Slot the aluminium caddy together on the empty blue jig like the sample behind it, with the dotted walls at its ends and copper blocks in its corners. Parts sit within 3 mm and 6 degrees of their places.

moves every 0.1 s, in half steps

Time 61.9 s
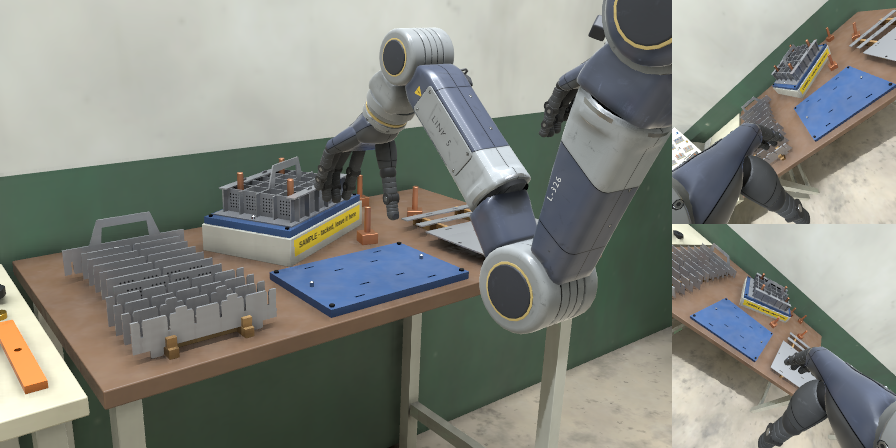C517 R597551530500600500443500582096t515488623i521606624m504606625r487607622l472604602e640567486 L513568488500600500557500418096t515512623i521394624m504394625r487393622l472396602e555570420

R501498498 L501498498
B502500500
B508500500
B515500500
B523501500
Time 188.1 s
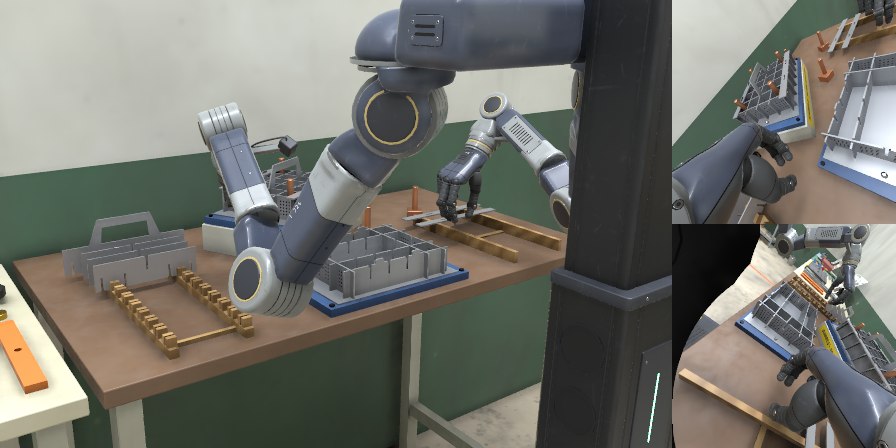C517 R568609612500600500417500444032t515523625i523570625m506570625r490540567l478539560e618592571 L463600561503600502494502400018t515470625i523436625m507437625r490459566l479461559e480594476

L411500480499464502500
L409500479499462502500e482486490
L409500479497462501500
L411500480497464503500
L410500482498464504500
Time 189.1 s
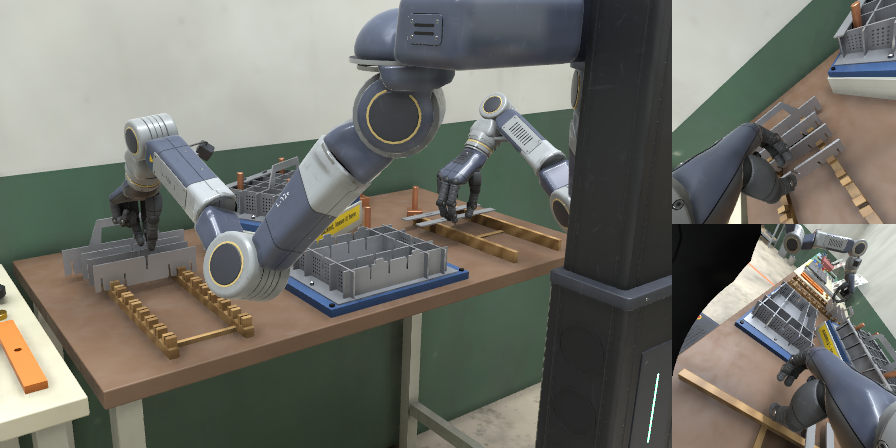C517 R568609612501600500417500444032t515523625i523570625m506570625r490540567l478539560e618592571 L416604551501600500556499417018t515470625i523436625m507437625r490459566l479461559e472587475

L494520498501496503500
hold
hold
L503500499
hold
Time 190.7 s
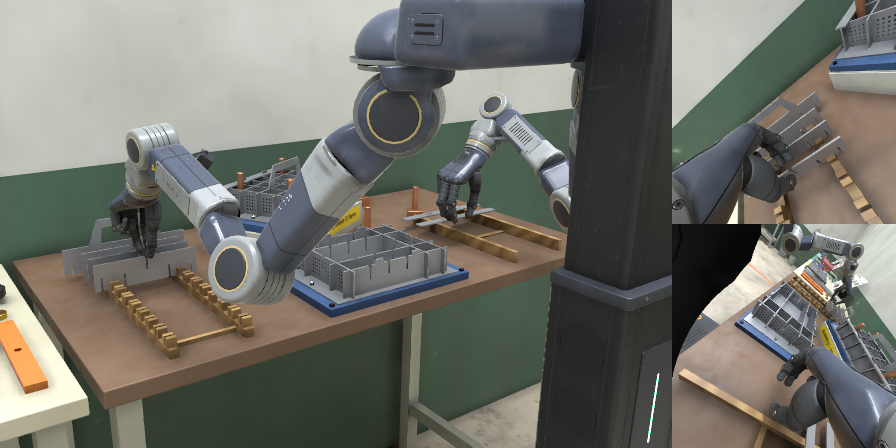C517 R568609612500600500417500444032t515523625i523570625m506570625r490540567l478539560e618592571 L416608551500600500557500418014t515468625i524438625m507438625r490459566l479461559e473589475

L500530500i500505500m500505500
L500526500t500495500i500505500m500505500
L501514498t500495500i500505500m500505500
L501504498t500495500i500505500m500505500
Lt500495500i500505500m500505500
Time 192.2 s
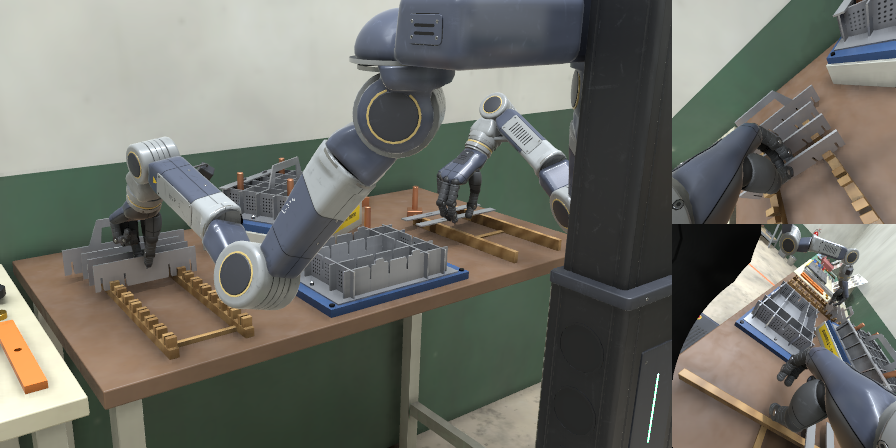C517 R568609612501600500417500444032t515523625i523570625m506570625r490540567l478539560e618592571 L415613552500600500557500418000t515458624i525446625m506446625r490460561l481463558e475590474

Ll502502503
Lt505463478l502502503
Ll502502503
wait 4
L501482498
L505464498498502499500
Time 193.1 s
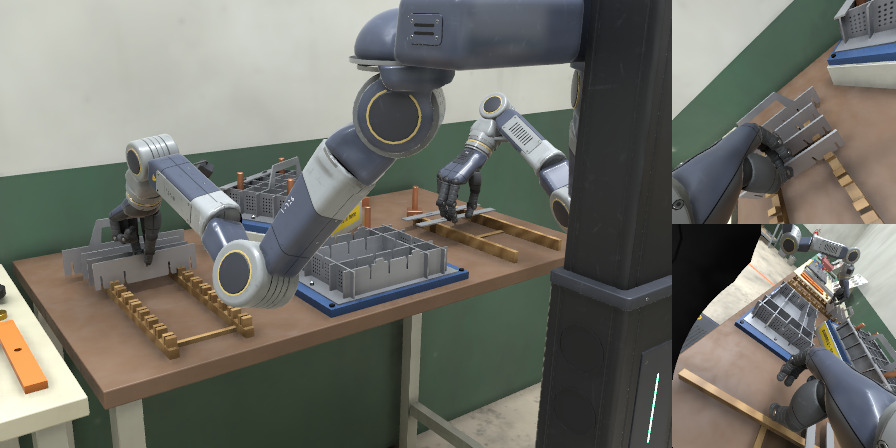C517 R568609612501600500417500444032t515523625i523570625m506570625r490540567l478539560e618592571 L415612552500600500557500418000t515458624i525446625m506446625r490459561l481466561e475590475

L521456491500512500500e485490494
L542458483500522500500
L557466474500528500500
L565474473501534498500
L570480473499536497500
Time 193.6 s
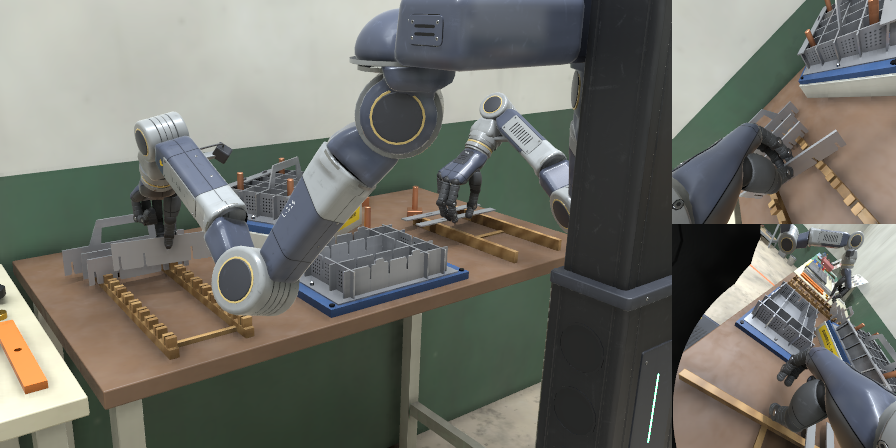C517 R568608612500600500417500444032t515523625i523570625m506570625r490540567l478539560e618592571 L428601547500600500536500407000t515458624i525446625m506446625r490459561l481466561e475591471

L570482473498536499500
L570482473500538500500
L570482473501538498500
L572482474499536497500
L573482476499536497500
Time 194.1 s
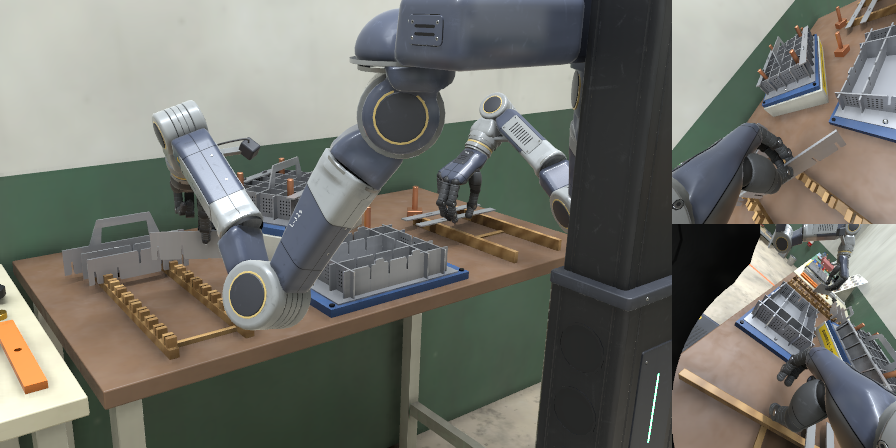C517 R568609612501600500417500444032t515523625i523570625m506570625r490540567l478539560e618592571 L445597540500600500506500400000t515458624i525447625m506446625r490459561l481466561e479594467

L575484486501536498500
L580488497501538498500e505504498
L586490508501538498500e503502503
L588492518501536498500
L594496529502536496500
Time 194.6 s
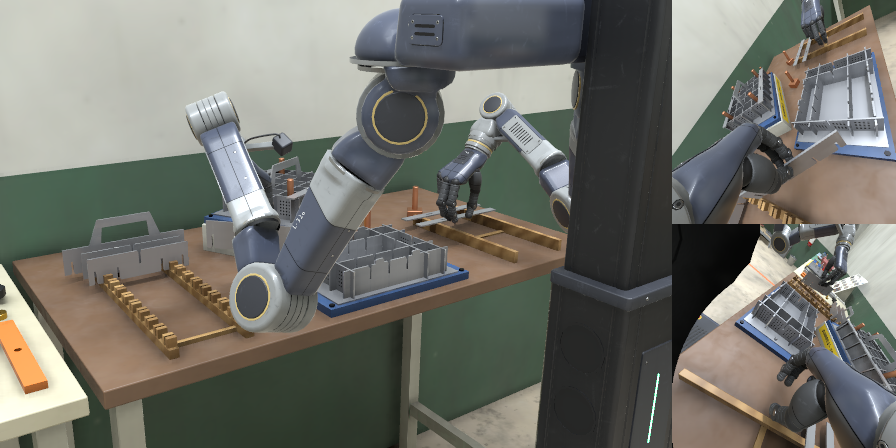C517 R568609612501600500417500444032t515523625i523570625m506570625r490540567l478539560e618592571 L467594541500600500472500404000t515458624i525447625m506446625r490459561l481466561e481596467

L597498538502536496500
L597498543502534496500
L596498545503534497500
L595498547503534497500
L596498545503534497500
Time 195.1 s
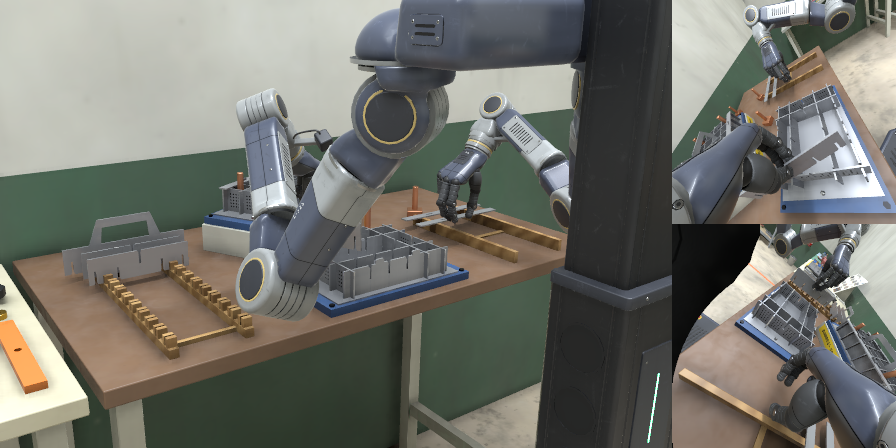C517 R568609612501600500417500444032t515523625i523570625m506570625r490540567l478539560e618592571 L493594553503600501442503419000t515458624i525447625m506446625r490459561l481466561e482595477

L594498544503532497500e491484546
L594500544502532496500
L592500545502532496500
L587502541503530497500
L562510528503522497500
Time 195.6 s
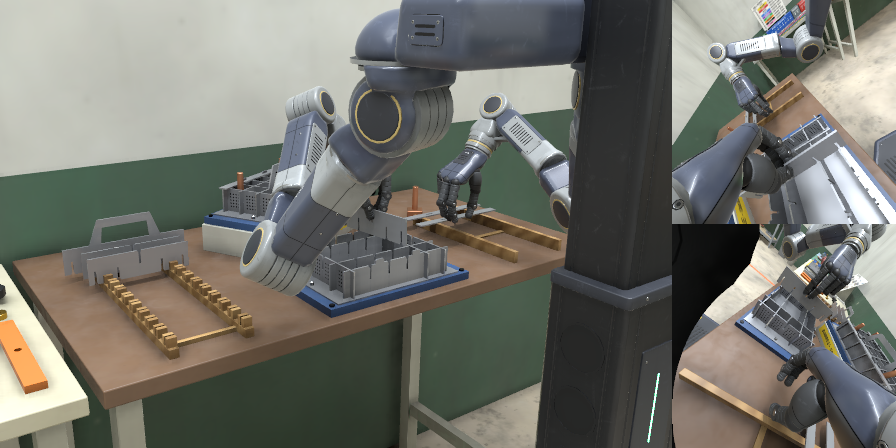C517 R568609612500600500417500444032t515523625i523570625m506570625r490540567l478539560e618592571 L520595566506600501419506442000t515458624i525447625m506446625r490459561l481466561e481590491

L533518514503512499500
L512512503
hold
L499498497
hold
hold
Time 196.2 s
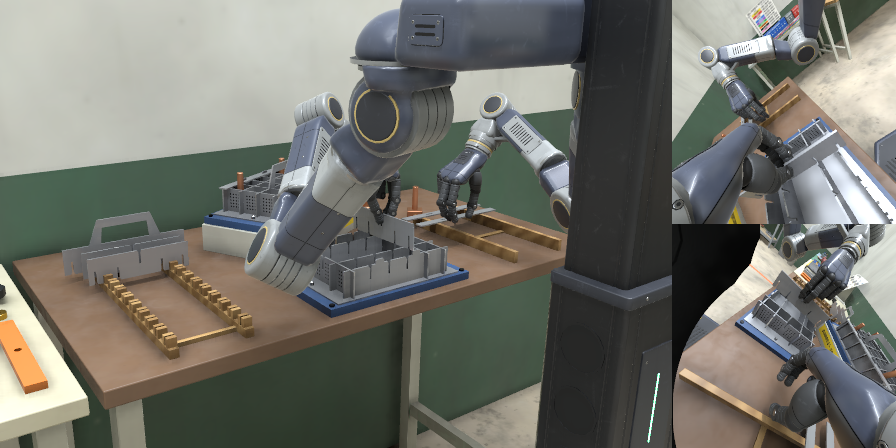C517 R568609612500600500417500444032t515523625i523570625m506570625r490540567l478539560e618592571 L523597568506600502417506444000t515458624i525447625m506446625r490459561l481466561e482590493

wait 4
L499500497
hold
hold
L500498496
hold
hold
hold
L499500497501500503500
L500502496503498503500
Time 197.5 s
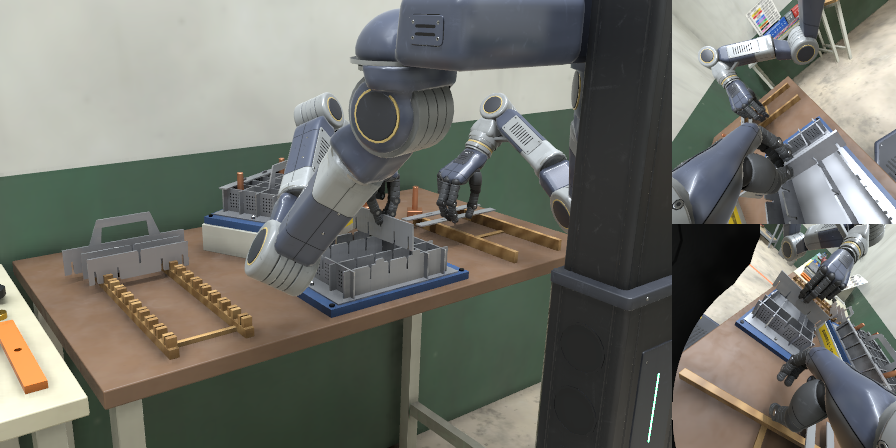C517 R568609612500600500417500444032t515523625i523570625m506570625r490540567l478539560e618592571 L523597567506600502417506444000t515458624i525447625m506446625r490459561l481466561e482591493

L500502494504496506500
L500502496502496505500
L502500496501496503500
L501504498
L499508497
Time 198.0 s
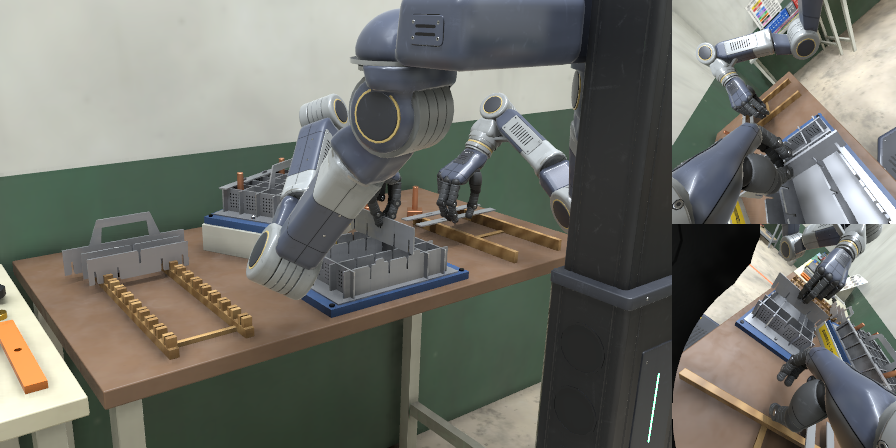C517 R568609612500600500417500444032t515523625i523570625m506570625r490540567l478539560e618592571 L523598567502600504419504442000t515458624i525447625m506446625r490459561l481466561e483592491

L499510497
L501510498
L501510498
L499510497
L498510499
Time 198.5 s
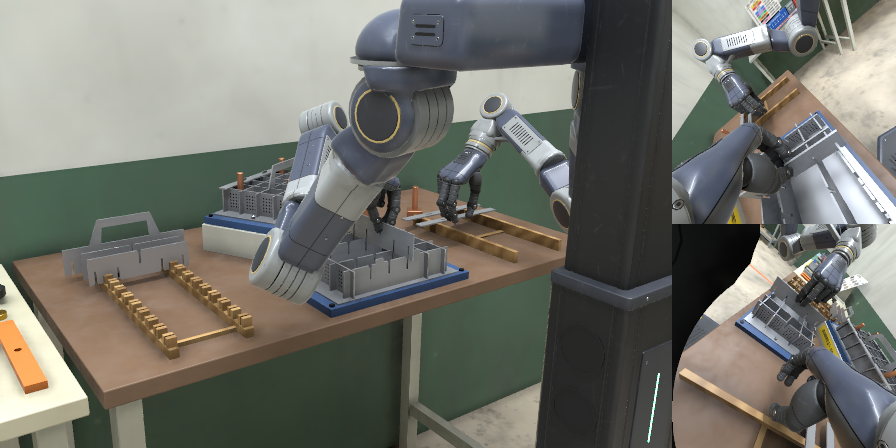C517 R568609612500600500417500444032t515523625i523570625m506570625r490540567l478539560e618592571 L523601567502600504419504442000t515458624i525447625m506446625r490459561l481466561e484593490

L498510499
L498508499
L500508500
L500510500
L500510500
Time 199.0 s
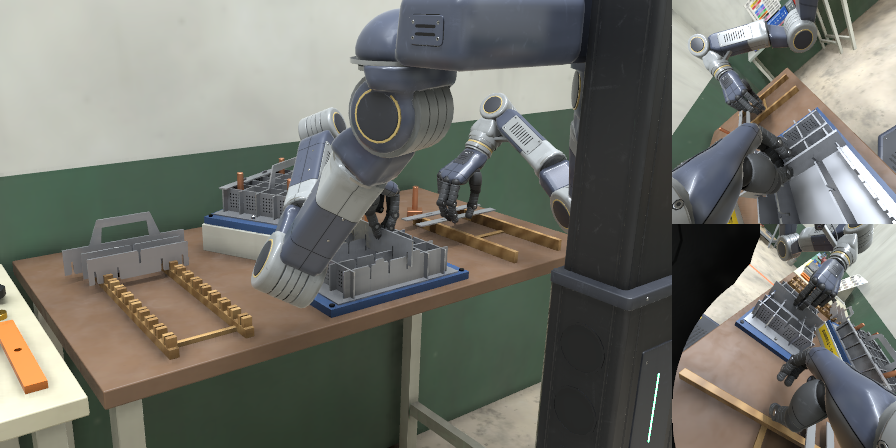C517 R568609612500600500417500444032t515523625i523570625m506570625r490540567l478539560e618592571 L522604568502600504419504442000t515458624i525447625m506446625r490459561l481466561e485594489

L499510497
L499510497
L501510498
L501510498
L499510497
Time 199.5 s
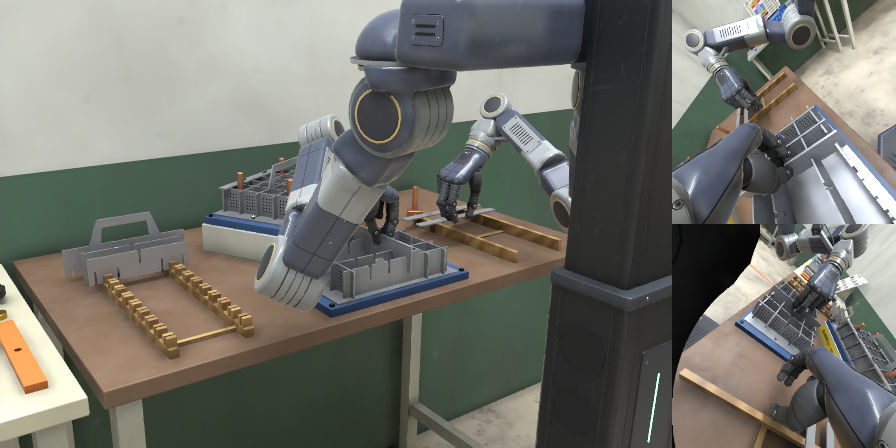C517 R568609612500600500417500444032t515523625i523570625m506570625r490540567l478539560e618592571 L522607568502600504419504442000t515458624i525447625m506446625r490459561l481466561e486595488

L499510497
L501508498
L501508498
L499510497
L499510497
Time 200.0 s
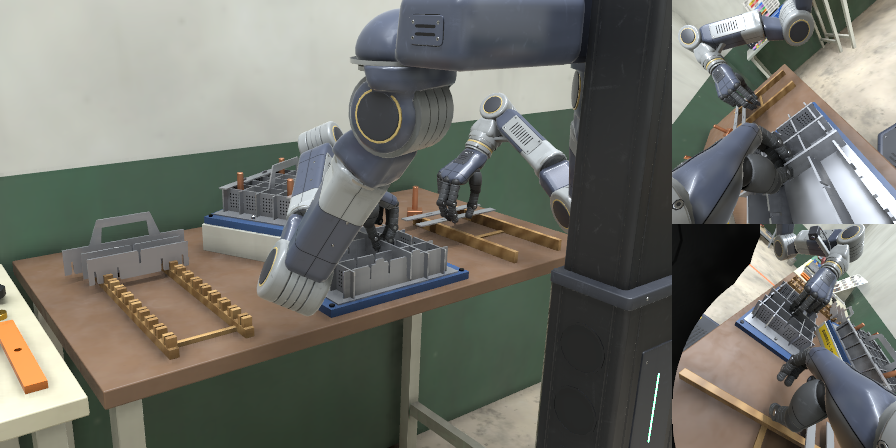C517 R568609612500600500417500444032t515523625i523570625m506570625r490540567l478539560e618592571 L522611568502600504419504442000t515458624i525447625m506446625r490459561l481466561e487596487

L501510498
L501508498
L499504497
hold
hold
L501500498
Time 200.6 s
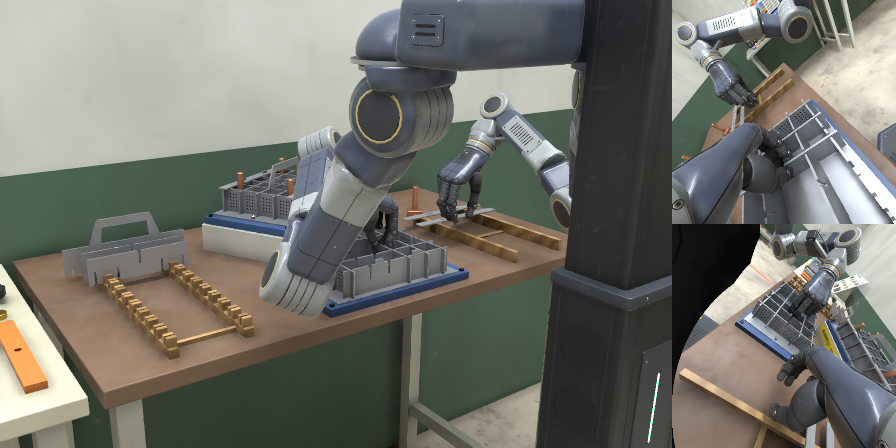C517 R568609612500600500417500444032t515523625i523570625m506570625r490540567l478539560e618592571 L522612568502600504419504442000t515458624i525447625m506446625r490459561l481466561e488597486

hold
hold
Lt504471485i495514493m499515492l500500501
Lt501490496i498505498m500505498l500500501
L501502498t500501500i501499500m499499500l501500500
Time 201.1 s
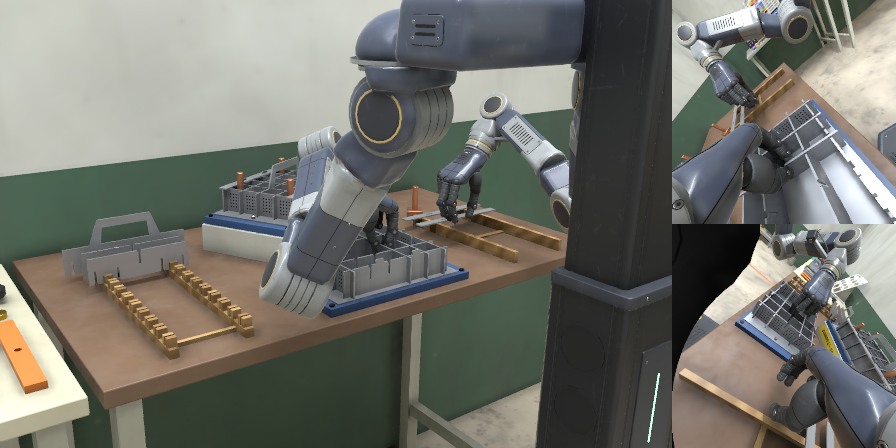C517 R568609612500600500417500444032t515523625i523570625m506570625r490540567l478539560e618592571 L522612568502600504419504442000t515459624i524446625m508446625r490459560l481466562e488597486

Lt500502500i501498500m497498500l501500500
Lt500503500i501497500m499497500
Lt500503500i500496500m499496500
Lt500511500i500491500m499491500r500500502l499498499
Lt500509500i499494500m500494500r500501503
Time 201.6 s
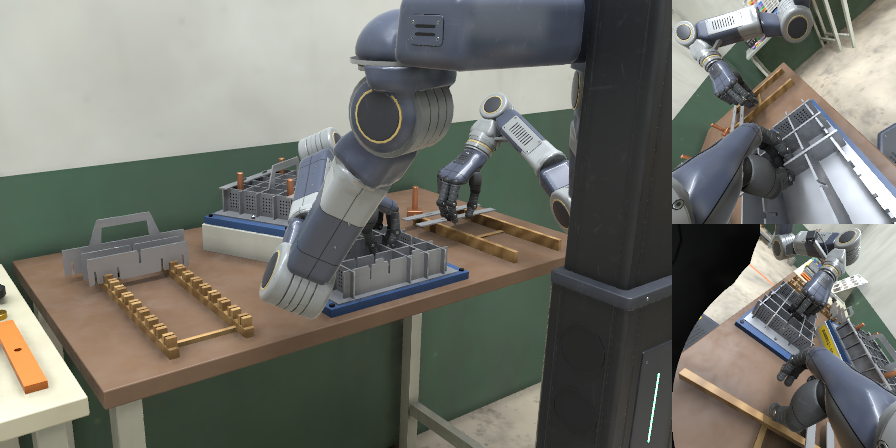C517 R568609612500600500417500444032t515523625i523570625m506570625r490540567l478539560e618592571 L522613568502600504419504442013t515466624i525439625m505438625r490459561l480465561e488597486

Li499496500l499497498
Lt500502500r500500502l500497499
Lr500500502l500497499
L499498497r500500502
L499494497r500500502l500499500
L499480497
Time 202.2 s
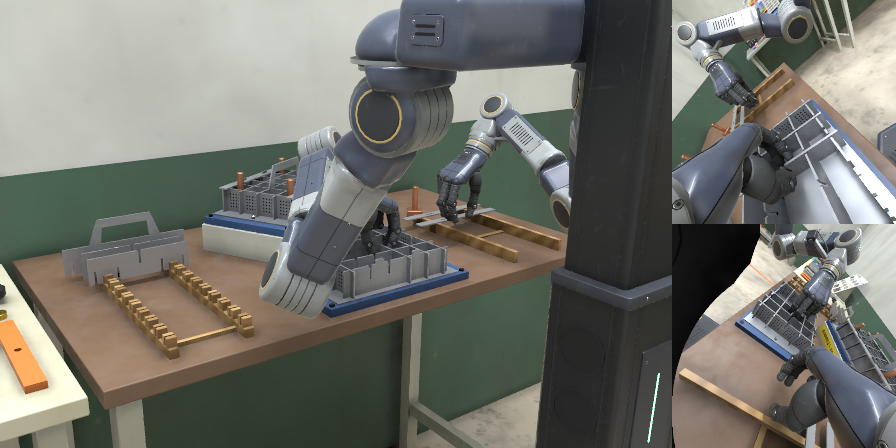C517 R568609612500600500417500444032t515523625i523570625m506570625r490540567l478539560e618592571 L522612568502600504419504442019t515471624i524437625m506437625r490460565l479461560e488597486

L499464497
L486442496500494500500e473476519
L469428496500488500500
L442450493500478500500
L421480491498470499500
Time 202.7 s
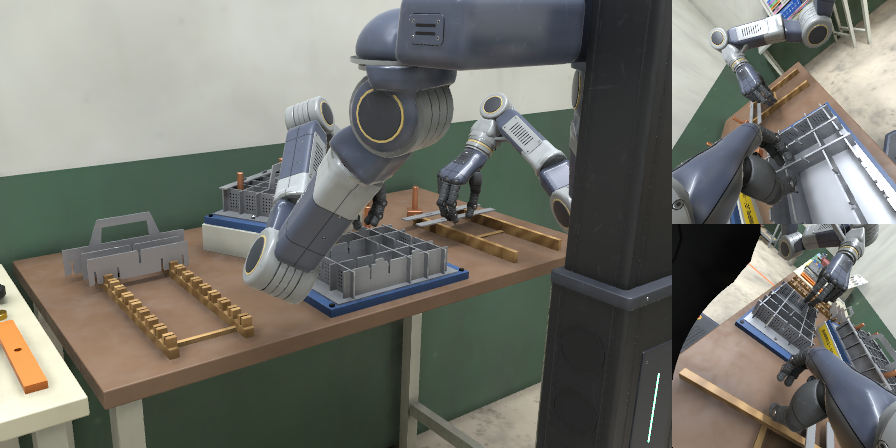C517 R568609612500600500417500444032t515523625i523570625m506570625r490540567l478539560e618592571 L513599567502600504427504432019t515471624i524437625m506437625r490460566l479461560e482592488

L411498491498464499500
L411502491500464500500
L411502491500464500500
L410500492497464501500
L412500491497464501500
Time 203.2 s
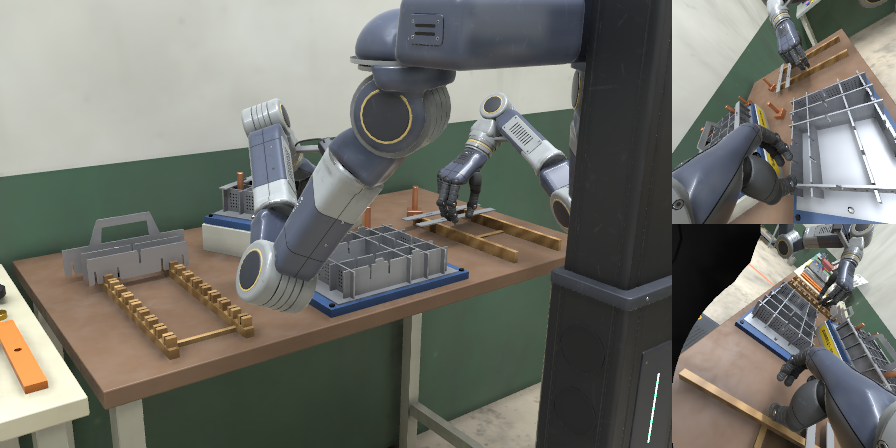C517 R568609612500600500417500444032t515523625i523570625m506570625r490540567l478539560e618592571 L488599565501600503454503411019t515471624i524437625m506437625r490460566l479461560e481594481

L411500491500464500500
L411500491500464500500
L412502491497466501500
L412500491497464501500e482488490
L410500492500464500500e480488490
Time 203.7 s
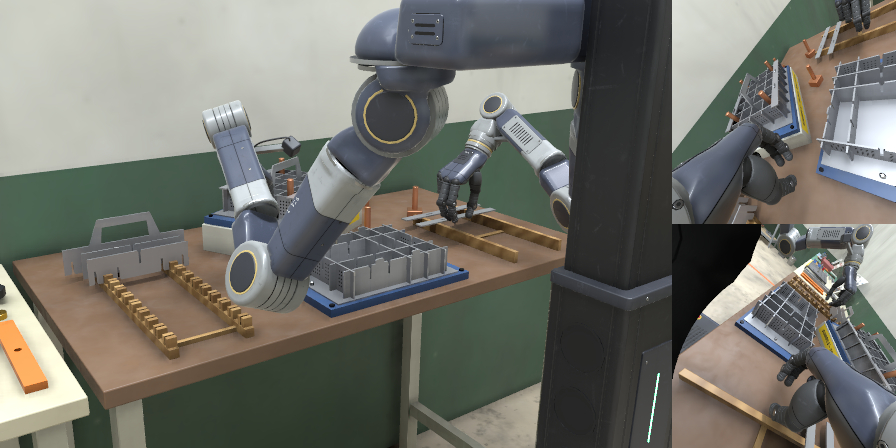C517 R568609612500600500417500444032t515523625i523570625m506570625r490540567l478539560e618592571 L463599564501600502486502401019t515471624i524437625m506437625r490460566l479461560e478592478

L411500491500464500500
L411500491499464502500
L412500491499464502500
L412500491500464500500
L412500491498466499500
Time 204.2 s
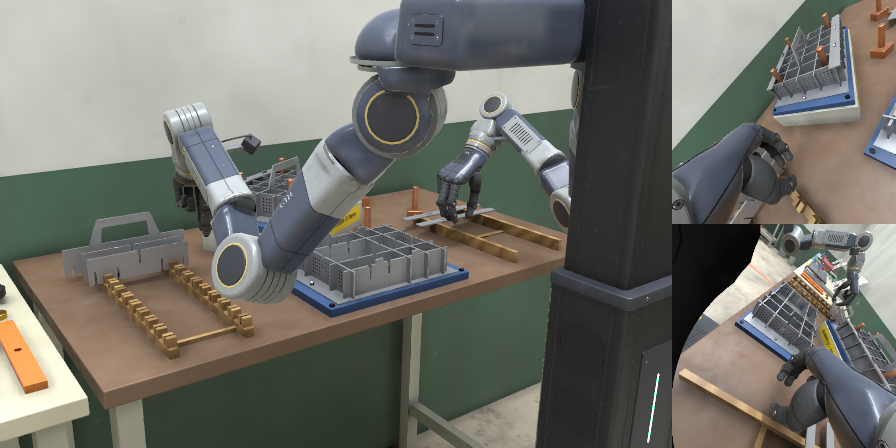C517 R568609612500600500417500444032t515523625i523570625m506570625r490540567l478539560e618592571 L441600562501600501517501401019t515471624i524437625m506437625r490460566l479461560e474589477

L412500491497466501500
L412500491499464502500
L412502491499464502500
L414506492499464502500
L424514494499468502500
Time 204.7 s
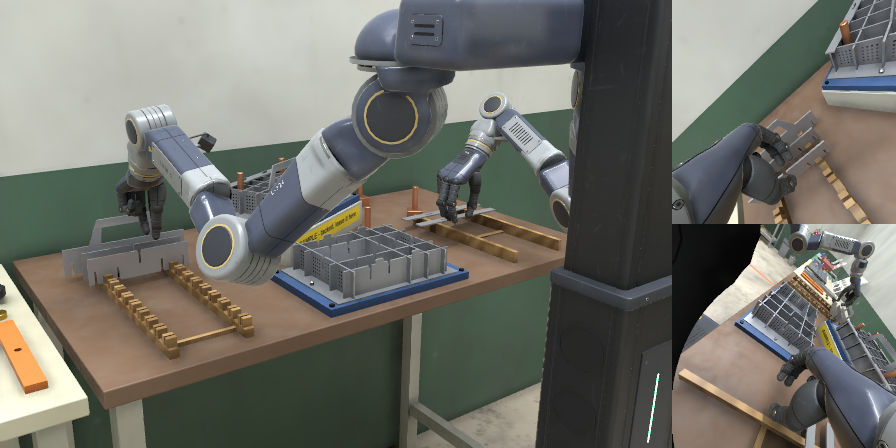C517 R568609612500600500417500444032t515523625i523570625m506570625r490540567l478539560e618592571 L415601560501600500551499414019t515471624i524437625m506437625r490460566l479461560e468583480

L452524495499480502500
L479528498500490500500
L496518498
L501506498501500503500
hold
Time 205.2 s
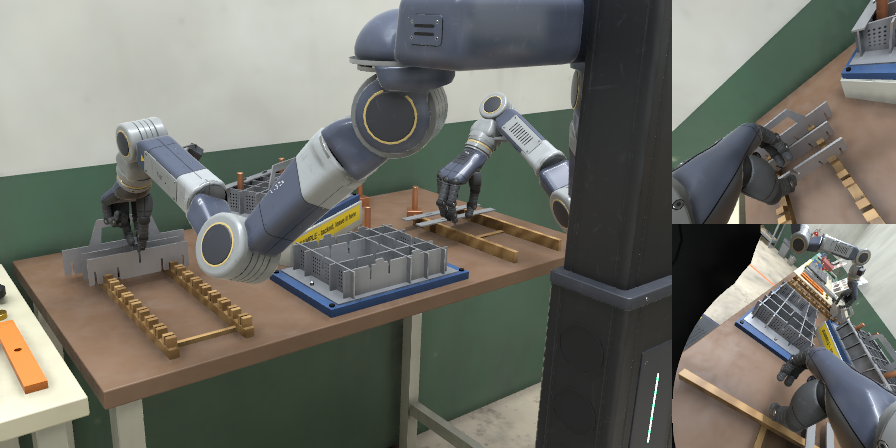C517 R568609612500600500417500444032t515523625i523570625m506570625r490540567l478539560e618592571 L410606559500600500557500418019t515471624i524437625m506437625r490460566l479461560e468583481

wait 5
L503498499
hold
L503498499
L503498499
hold
hold
L501510498t500496500i500504500m500504500
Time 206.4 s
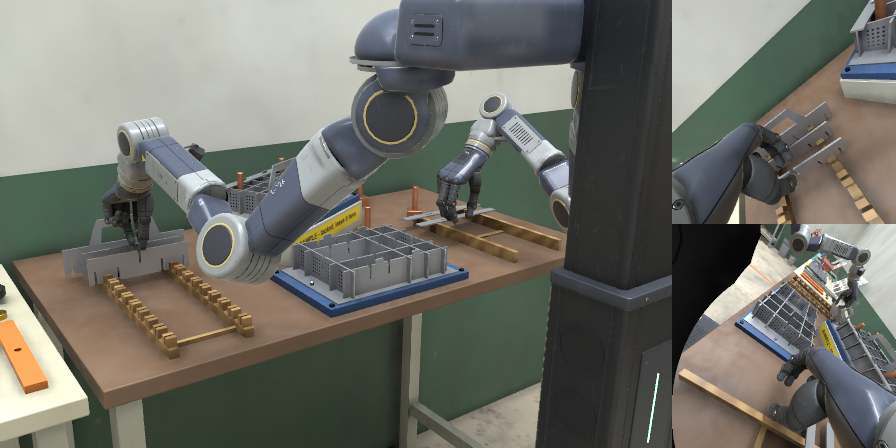C517 R568609612501600500417500444032t515523625i523570625m506570625r490540567l478539560e618592571 L410606560500600500557500418019t515471624i524437625m506437625r490460566l479461560e468583481

L501524498e500502496
L500530500t500496500m500504500
L501526498t500496500i500504500m500505500
L503514499t500496500i500504500
Lt500496500i500504500m500505500
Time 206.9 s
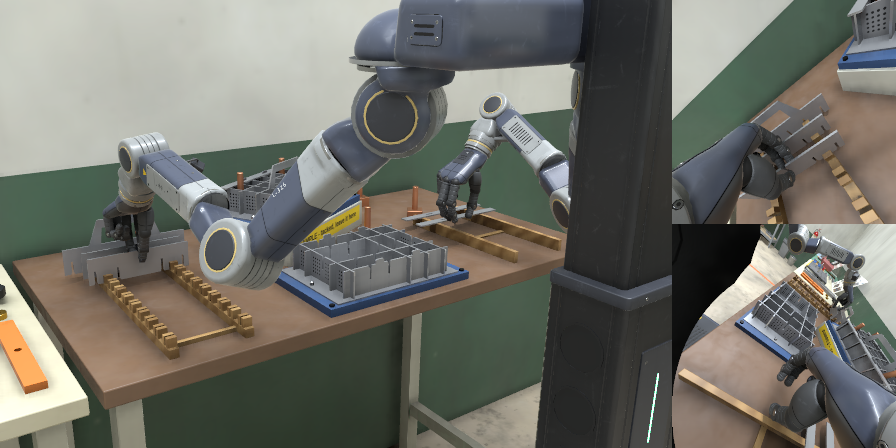C517 R568609612501600500417500444032t515523625i523570625m506570625r490540567l478539560e618592571 L410613560500600500557500418007t515465624i524443625m506443625r490460566l479461560e470585480

Lt500496500i500504500m500505500
Lt500496500i500504500m500505500
Lt500496500i500504500m501500500
Lt501493498i499503499m500503498
L501500498t502478490i497509495m499511493r500499498l500500498
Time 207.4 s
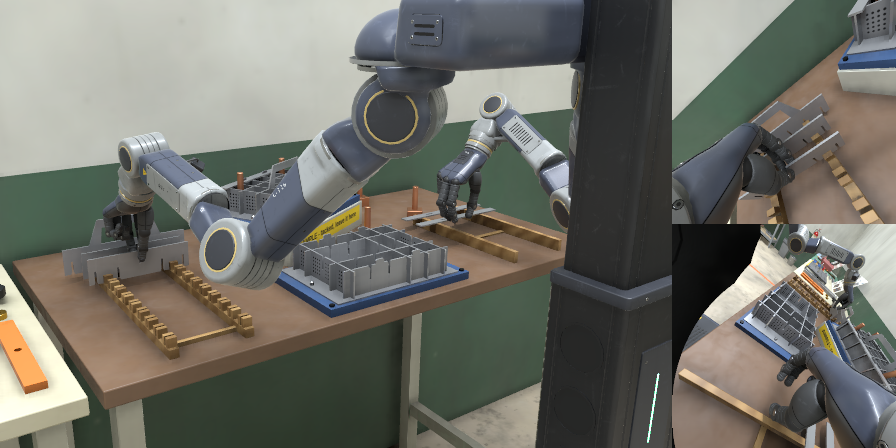C517 R568609612500600500417500444032t515523625i523570625m506570625r490540567l478539560e618592571 L410612560500600500557500418000t515461625i524446625m506446625r490460566l479461560e470584480

Lt505465480i495516491m498518489r500500497
Lt505463478i495518490m498519488l501500497
Li497519491m498519488r500500497
Ll503503501
hold
Li496519490l502502503
